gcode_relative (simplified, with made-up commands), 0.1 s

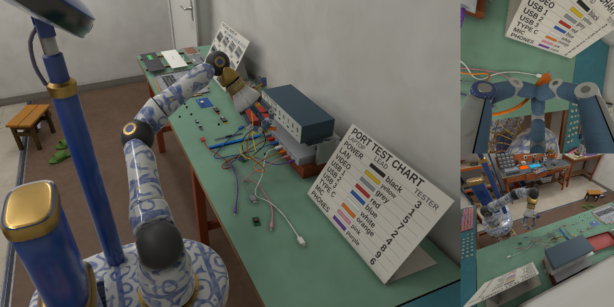R 473 292 1108, 48 -45 -76, -30 -89 34, 0, tips 0 -9 134, 4 3 132, -8 6 134. Base. Camera 28 -630 1722, 27 78 -57, 94 -34 -3

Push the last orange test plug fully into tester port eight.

G91 G1 X5.8 Y14.5 Z-1.2 A-0.4 B-0.4 C4.7 S17.4
